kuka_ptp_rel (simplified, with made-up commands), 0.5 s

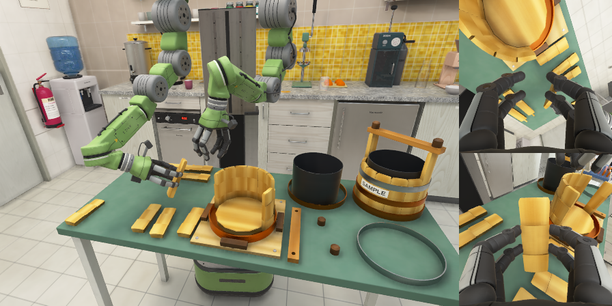R joints 22 5 49 15 103 -147 6, 417 -161 923, -31 81 -49, 88 44 17, 39, tips 18 -28 146, 18 27 146, -18 27 146, -18 -28 146. L joints -30 -18 57 78 137 136 -64, 423 -33 1014, 8 -19 -98, 69 -69 19, 33, tips 19 25 147, 18 -25 147, -18 -25 147, -18 25 147. Torso joints 841. Base. Camera 1169 96 1370, -90 -8 -43, -7 100 -4

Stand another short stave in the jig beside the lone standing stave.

R: PTP_REL {A1 -3.46, A2 1.79, A3 -5.59, A4 -1.58, A5 12.65, A6 -3.66, A7 13.80}
R: GRIP(24.2)
L: PTP_REL {A1 -5.83, A2 -3.82, A3 3.67, A4 0.05, A5 4.40, A6 -5.28, A7 -11.79}
L: GRIP(33.3)
SET_torso({t1 -2.1})
